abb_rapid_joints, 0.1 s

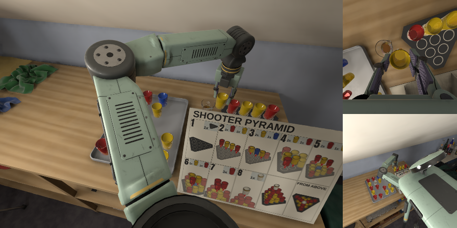R joints -42 109 91 99 77 78 -38, 772 -90 138, 16 -6 -99, -32 -95 0, 46. Torso joints 617. Base. Head 12 48. Camera 233 16 585, 66 14 -74, 21 -98 0
MoveAbsJ [-42.2,109.0,90.9,98.6,77.3,78.4,-38.0], vmax, fine, tool0;
g_MoveTo 46.0;
Set_torso [617.0];
Set_base [0.0,0.0,0.0];
Set_head [12.0,47.9];

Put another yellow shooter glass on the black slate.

MoveAbsJ [-37.4,109.2,93.3,101.0,79.0,76.5,-48.8], vmax, fine, tool0;
g_MoveTo 38.4;
Set_base [-0.2,0.1,0.0];
